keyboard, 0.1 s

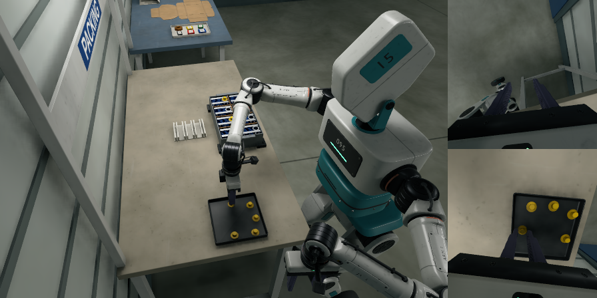R 17 986 729, 0 100 0, 13 0 -99, 24. L 213 893 352, 0 100 0, -100 0 -3, 60. Base. Camera 1038, -1 70 72, 100 1 0

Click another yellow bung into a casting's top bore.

R> f9
